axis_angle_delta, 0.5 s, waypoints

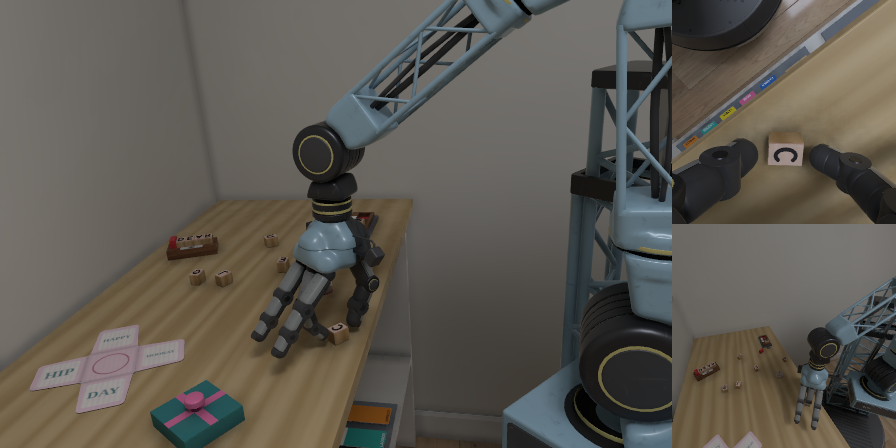R 273 -362 35, 5 0 -100, 100 1 5, 39, tips 0 -33 176, 30 125 157, 0 30 178, -30 124 158. Base. Camera 706 290 496, -53 -77 -35, -80 59 -9

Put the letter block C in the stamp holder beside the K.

position: 0.0 0.0 -0.3; gripper: 2.7; thumb: 0.0 0.7 0.0; index: 0.0 -0.1 0.1; middle: 0.0 -0.7 0.0; ring: 0.0 0.2 -0.1
